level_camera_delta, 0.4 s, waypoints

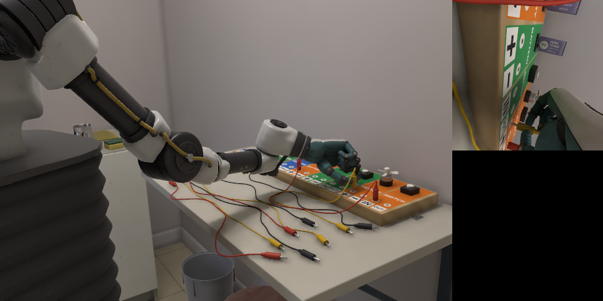R 289 345 883, 56 48 -67, 77 -2 63, 1, tips 18 35 107, 19 56 108, 7 45 65, -10 42 58, -21 41 52. Base. Camera 1261, -1 28 96, 100 5 0

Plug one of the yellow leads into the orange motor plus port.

R500503499501500500499t501509495i501492495m500500501r500500500l500500501 B500500500
